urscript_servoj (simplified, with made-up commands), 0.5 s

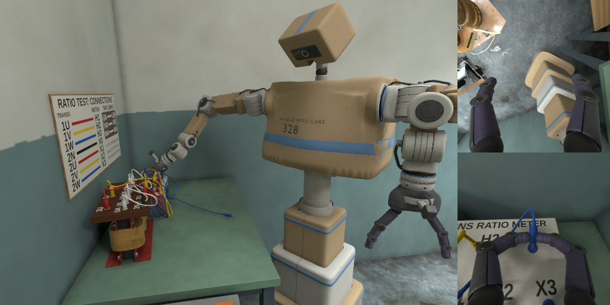R joints 66 91 -121 84 12 -28 -152, 337 -767 122, 60 -57 -56, -68 -74 2, 6, tips 0 -12 130, 0 10 131. L joints 102 60 -104 141 -83 0 -71, 251 330 182, 0 0 -100, 47 -88 0, 126, tips 0 75 146, 0 -74 147. Torso joints 533. Base. Camera 880 400 531, -69 -69 -23, -70 71 -3
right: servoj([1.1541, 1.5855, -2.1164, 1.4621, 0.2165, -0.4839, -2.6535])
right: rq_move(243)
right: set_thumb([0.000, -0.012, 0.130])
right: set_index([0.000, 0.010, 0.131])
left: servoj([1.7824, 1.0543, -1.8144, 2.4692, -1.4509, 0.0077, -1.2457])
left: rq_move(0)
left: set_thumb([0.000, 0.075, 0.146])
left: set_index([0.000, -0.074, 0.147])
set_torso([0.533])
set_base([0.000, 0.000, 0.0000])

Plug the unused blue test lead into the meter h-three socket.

right: servoj([1.1413, 1.5876, -2.1269, 1.4785, 0.2463, -0.5026, -2.6563])
right: rq_move(255)
right: set_thumb([0.000, 0.005, 0.118])
right: set_index([0.000, -0.016, 0.111])
left: servoj([1.7831, 1.0549, -1.8142, 2.4708, -1.4511, 0.0079, -1.2448])
set_base([0.000, 0.000, 0.0003])
